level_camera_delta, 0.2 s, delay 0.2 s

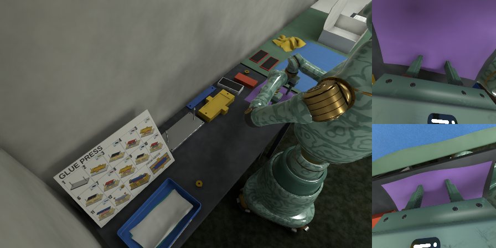R 584 978 995, 0 100 0, 71 0 -70, 55. L 453 978 865, -1 100 0, 71 1 -70, 55. Base. Camera 992, 0 80 60, 100 0 0

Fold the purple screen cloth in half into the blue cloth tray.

R500501499501500500490 L500502500500500500490 B500500500
